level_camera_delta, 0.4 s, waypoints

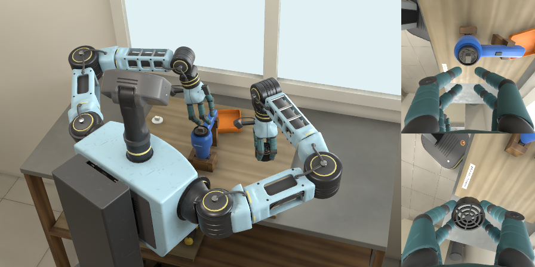R 132 1203 1289, 0 100 0, -7 0 100, 38, tips 19 -27 130, 19 28 131, -19 29 131, -19 -28 131. L -46 1208 1461, 26 96 -8, 30 0 96, 21, tips 19 19 131, 19 -19 131, -19 -19 131, -19 19 131. Base. Camera 1444, -3 66 75, 100 5 0

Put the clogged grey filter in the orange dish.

R500500500500500500485t499523491i500462482m500461482r500539482 L500541499500498499498t500499500i500501500m500501500r500499500 B500500500
